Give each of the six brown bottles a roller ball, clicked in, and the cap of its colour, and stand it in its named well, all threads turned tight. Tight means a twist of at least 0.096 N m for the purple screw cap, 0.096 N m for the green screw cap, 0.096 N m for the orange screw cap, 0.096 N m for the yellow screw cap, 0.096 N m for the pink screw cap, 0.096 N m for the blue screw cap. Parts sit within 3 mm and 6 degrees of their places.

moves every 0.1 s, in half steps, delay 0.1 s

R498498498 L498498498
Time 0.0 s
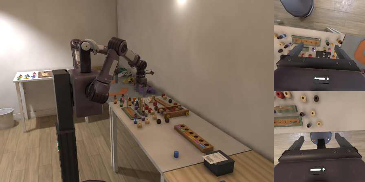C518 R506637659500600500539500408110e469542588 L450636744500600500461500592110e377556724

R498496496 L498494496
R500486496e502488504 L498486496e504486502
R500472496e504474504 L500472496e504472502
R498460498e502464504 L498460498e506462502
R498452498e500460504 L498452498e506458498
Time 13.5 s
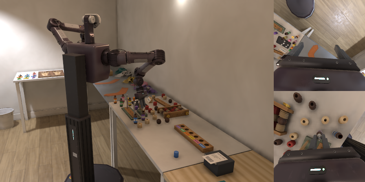C518 R512678693519597485439500421017e535568655 L377597808500600500418500558110e326517753

hold
hold
hold
hold
R500500500
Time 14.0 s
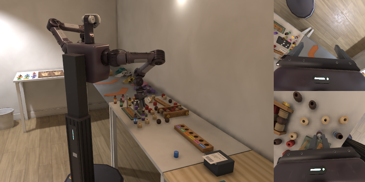C518 R512678692519597485439500421017e535569655 L377597808500600500418500558110e325517753

R500500500
hold
hold
R498510500
R496520500e500518508
R496516500e502518504
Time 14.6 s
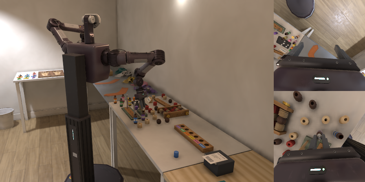C518 R512680693519597485439500421017e535569656 L377597808500600500418500558110e325517753

R496508500e502514500
R496504500
R496502500
hold
R498502500
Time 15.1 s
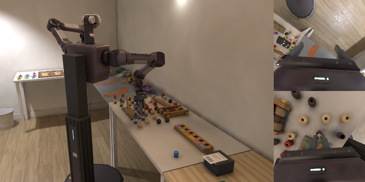C518 R511682693519597485439500421017e535572657 L377597808500600500418500558110e326517753

R498504498504500504500
R500504498506500508500e500506464
hold
hold
hold
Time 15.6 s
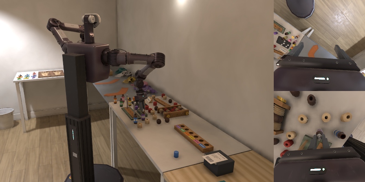C518 R511683693515598488439500421017e535573652 L377597808500600500418500558110e325517753

hold
hold
hold
R498498496
hold
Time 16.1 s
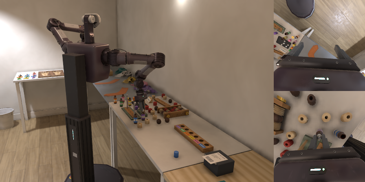C518 R511683694516598488439500421017e535573652 L377597808500600500418500558110e325517753

hold
hold
R500502498508500508500e496508458
R502502496513500519500
R502502492515500521500
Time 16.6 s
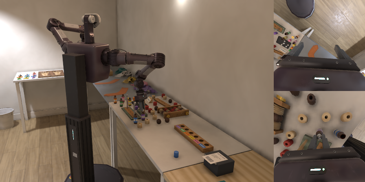C518 R511683694513599490439500421017e535574648 L377597808500600500418500558110e325517753

R504502494515500519500
R502508494509500512500
R500512496
R500516494
R500520490
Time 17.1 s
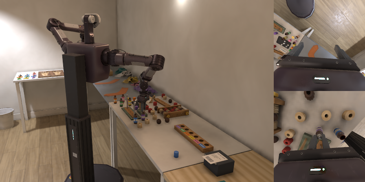C518 R512684693500600501439500420017e532574634 L377597808500600500418500558110e325517753

hold
hold
R500510494
R500502498498500500515
R500500498
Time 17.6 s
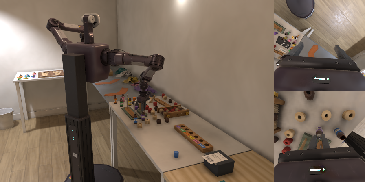C518 R512684693500600500439500420017e532574633 L377597808500600500418500558110e326517753

hold
R498500498
hold
hold
R500494500500502500500
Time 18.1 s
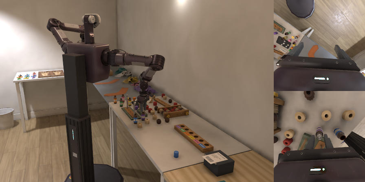C518 R512685693500600500439500420032e532574634 L377597808500600500418500558110e325517753

R500474498500508498500
R500448498498516496509
R500420496496526496500
R498400502494532494500
R493400524492534494500
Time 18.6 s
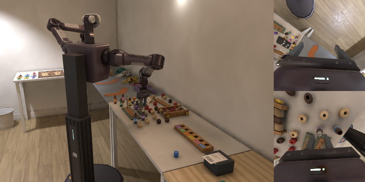C518 R512674693502600498430500428032e531572630 L377597808500600500418500558110e325517753

R486414553490536494500e524462589
R480452583490536494500e524448639
R476488605490534496500e507442672
R471502615490534496500e484440678
R469502617490536496500e465456667
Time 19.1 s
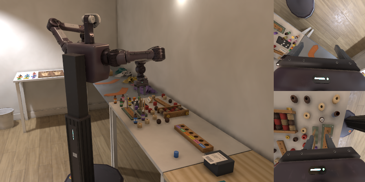C518 R509657710505599489411500455041e535561657 L377597808500600500418500558110e326517753

R467504615490536496500e450472652
R465506613492534498500e440490636
R469520609492534498500e437516619
R474542597492536500500e435540605
R483576561492536500500e447566580
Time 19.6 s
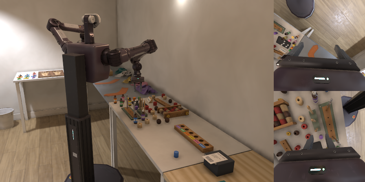C518 R501659742503597478401500488041e522555697 L377597808500600500418500558110e325517753

R493606522492534500500
R498610498492534500500
R500596492492534500500
R498574492494530502500
R496552494496526502500
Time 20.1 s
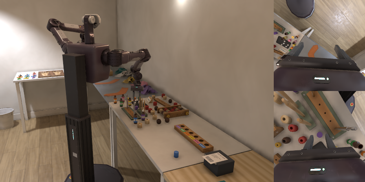C518 R498685751493595469402500521041e512576712 L377597808500600500418500558110e325517752

R498528496498516500500
hold
hold
hold
hold
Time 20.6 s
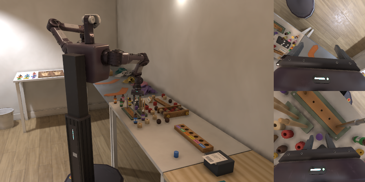C518 R498692750489594468406500534041e510582712 L377597808500600500418500558110e325517753

hold
R502498496
hold
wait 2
R500532498
R500560498
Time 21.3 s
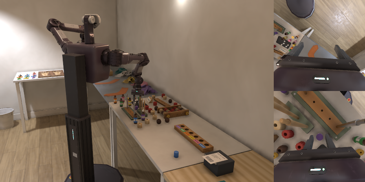C518 R498693750489594468406500533041e510582712 L377597808500600500418500558110e325517753

R500554496
R502530498
R500512498500500500500
hold
hold
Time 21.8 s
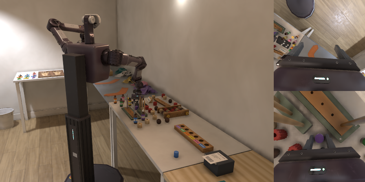C518 R498703751489594468406500533041e505590715 L377597808500600500418500558110e325517753

R500498494500500500460
hold
hold
hold
hold
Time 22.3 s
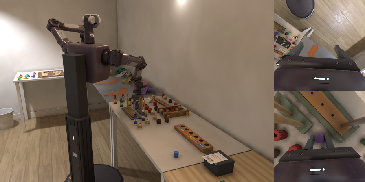C518 R498703750489594467406500533030e505590714 L377597808500600500418500558110e325517753

hold
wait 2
R502478498504484500500
R504454498508464498500
R504428494514444499500
R501410486516430501500
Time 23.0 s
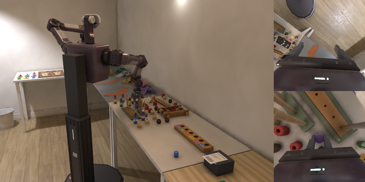C518 R499698751493595469402500521028e507585714 L377597808500600500418500558110e325517753

R495402474516424503500e548412462
R488404459516422505500e550420446
R480408449516420507500e547424436
R477416439514422509500e543428426
R473426431511422512500e537438420
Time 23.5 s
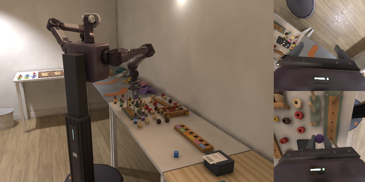C518 R496673743508599487413500451028e521561700 L377597808500600500418500558110e325517753

R469434431509424514500
R473458437507432514500
R478478449503444512500
R487492471502468506500
hold
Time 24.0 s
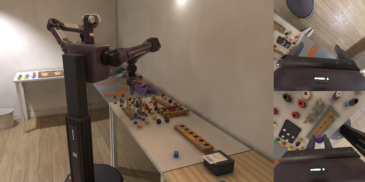C518 R489658727501600500462500407028e529549679 L377597808500600500418500558110e325517753

R500500498
hold
R500498496500500500500 B500500499
B502499491
B506497477
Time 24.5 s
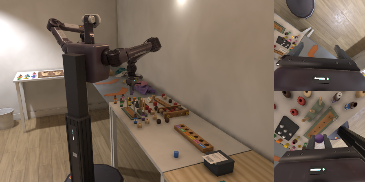C518 R488658726500600500466500406028e529549678 L377597808500600500418500558110e325517753

B510495460
B512494447
B514493438
B516492434
B516491433
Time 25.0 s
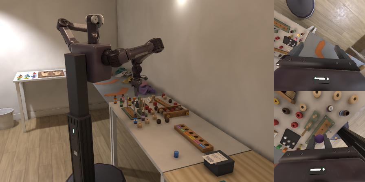C518 R501658715500600500452500412028e533549661 L404597814500600500429500570110e345517767

R496498496 B514492438
B512494448
B509496461
B505497476
hold
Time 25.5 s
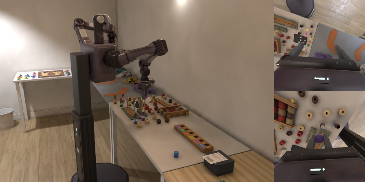C518 R515658696500600500434500425028e535549637 L442597813500600500445500584110e373517781

hold
hold
hold
hold
hold
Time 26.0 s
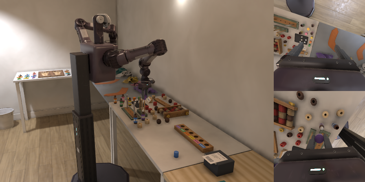C518 R515658695500600500433500426028e535549635 L443597813500600500447500585110e375517782

hold
hold
hold
hold
R496508496494490494500e505512522
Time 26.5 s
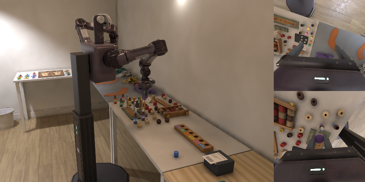C518 R515658695500600500433500426028e535549635 L444597813500600500447500585110e375517782

R492520492489480484500e508522550
R490542492483468473500
R488560491479458467500
R488560493482456463500
R492550494486456461500e458532642
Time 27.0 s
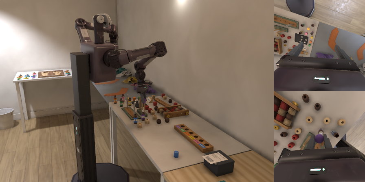C518 R513667693519598490452500412028e535555654 L444597813500600500447500585110e375517782

R494536494490460464500
R496524496493468470500
R498512496497482484500
hold
hold
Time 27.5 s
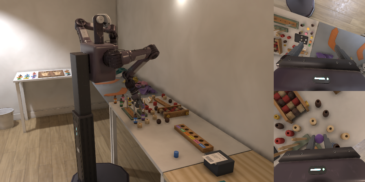C518 R512676693549587491482500402028e526563682 L443597814500600500447500585110e375517782

R500500498500500500500
hold
R496500498
R496512498
R496524496
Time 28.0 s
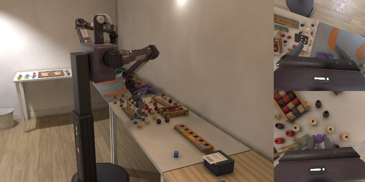C518 R512676693549587491482500402028e525563682 L444597813500600500447500585110e375517782

R496526496
R496520496
R496514498
R500508498
R504504496
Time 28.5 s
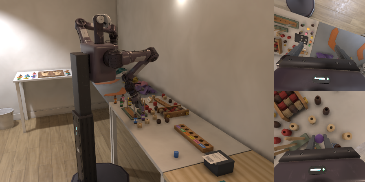C518 R511682693549587491482500402028e525568684 L444597813500600500447500585110e375517782

R508502494
R508502494502500506500
R504502496503500514500
R498502498503500522500e537486436
R494500498503500524500e541498420
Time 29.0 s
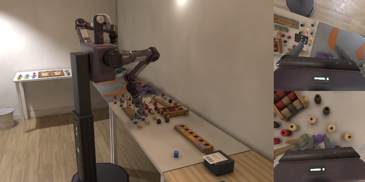C518 R513683692545589492482500402028e528566679 L444597813500600500447500585110e375517782

R498500498503500516500
hold
hold
hold
hold
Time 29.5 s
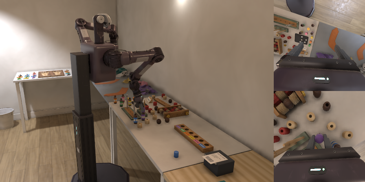C518 R513684692534594494483500402028e533566668 L444597813500600500447500585110e375517782

hold
R500498496500500500513
hold
hold
hold
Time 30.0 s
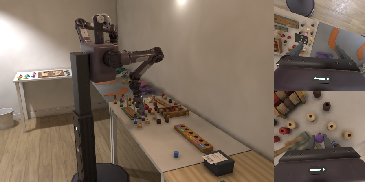C518 R513683692534594494483500402028e533566668 L444597813500600500447500585110e375517782

hold
R498500498
hold
hold
R500500498502500502500
R498500498503500518500e523506433
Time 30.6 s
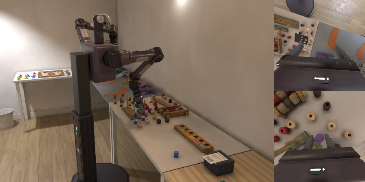C518 R512683693534594494483500402041e533566668 L444597813500600500447500585110e375517782

R494500498504500536500e535518377
R496502496508500544500e528518369
R498502496508500542460
R496498500505500526500
hold
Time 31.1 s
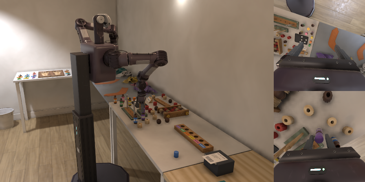C518 R512684692504600499483500402041e538569643 L444597813500600500447500585110e375517782

R498498502500500502500
hold
hold
R500500496
R498504494
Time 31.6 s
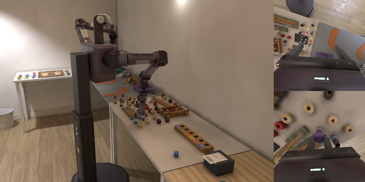C518 R511684693500600500483500402028e538568641 L444597814500600500447500585110e375517782

R498508494500508500500
R498508492498550500500
R498510492498594500500
R498510492500614500500
R498510492500620500500
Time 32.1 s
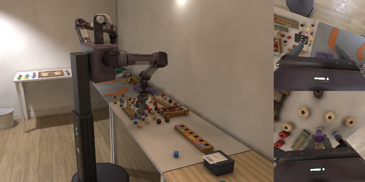C518 R511684693500600500449500414028e538571639 L443597814500600500447500585110e375517782

R498510492500620500500
R498510492498620500500
R498510492498620500500e498522492
R498510492498618500500
R498510492498620500500
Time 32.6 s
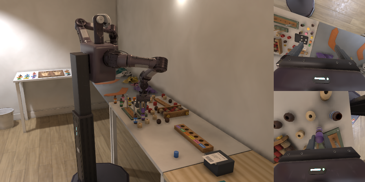C518 R512684693500600500400500509028e537578634 L444597813500600500447500585110e375517782

R496510492498620500500
R496510492498620500500
R496510492498620500500e496522494
R498510494498620500500e496520496
R496510494498618500500e496522494
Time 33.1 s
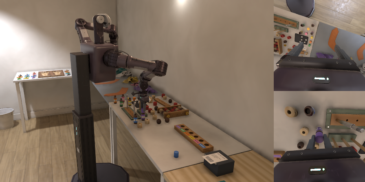C518 R512684693500600500465500594028e536583630 L444597813500600500447500585110e375517782

R496510494498620500500e496522492
R496510494500620500500e494522494
R498510494500620500500e494520494
R496510496500618502500
R496510496498618502500
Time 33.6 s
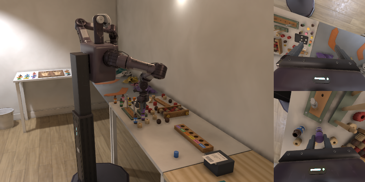C518 R512684692501600500569499572028e535588628 L444597813500600500447500585110e375517782

R496510496498620502500
R496510496500620500500e494518496
R496510496500620500500e496512500
R498510496500620502500e500500504
R498508496500612502511e500502502
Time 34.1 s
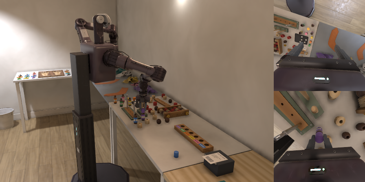C518 R512684692501600500595499469028e533592627 L443597813500600500447500585110e375517782

R498504498500570500500
R498500500500516500500
R500494500502454500500
R500490500502406500500
R496494498500386500500e506482510
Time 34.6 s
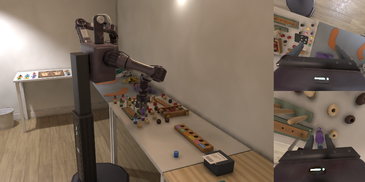C518 R512684693500600500578500437039e533592627 L444597813500600500447500585110e375517782

R496498498500384500500
R500498498500382500500
R500498498500382500500e506482510
R500500498500382500500
R500500498500382500500
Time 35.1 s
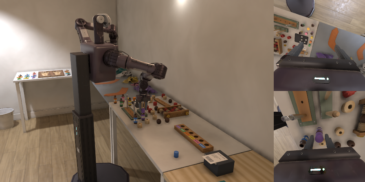C518 R511683693500600500591500541039e535587628 L444597813500600500447500585110e375517782

R498500498500382500500e505484512
R498498498500382500500
R500498498500382500500
R500500498500382500461e505478514
R498500498502382500500
